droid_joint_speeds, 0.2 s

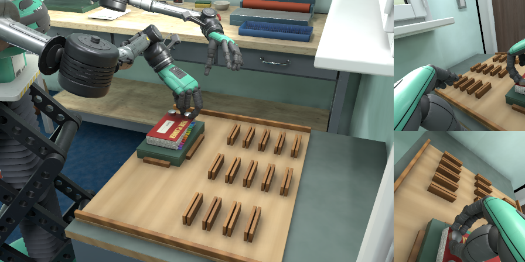R joints 73 24 -93 102 34 -99 115, 471 -49 84, 3 -1 -100, 82 -58 3, 15, tips 15 32 124, 23 61 125, 6 62 125, -10 43 56, -22 41 51. L joints 62 39 -67 57 141 -60 -63, 573 129 137, -14 -61 -78, -55 71 -45, 96, tips 15 12 123, 21 -106 124, 4 -106 125, -13 -107 122, -28 -104 102. Torso joints 323. Base. Camera 446 -974 580, 5 86 -52, 100 -6 0

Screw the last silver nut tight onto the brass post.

[-0.13, -0.45, 0.24, -0.62, 0.27, -0.69, 0.88, 1.00, 0.000, 0.000, 0.000, 0.000, 0.000, 0.000, 0.000, 0.000, 0.000, 0.000, 0.000, 0.000, 0.000, 0.000, 0.000, 0.01, 0.02, 0.00, 0.03, 0.00, 0.01, 0.02, 0.00, 0.000, 0.000, 0.000, 0.000, 0.000, 0.000, 0.000, 0.000, 0.000, 0.000, 0.000, 0.000, 0.000, 0.000, 0.000, -0.006, 0.000, 0.000, 0.00]
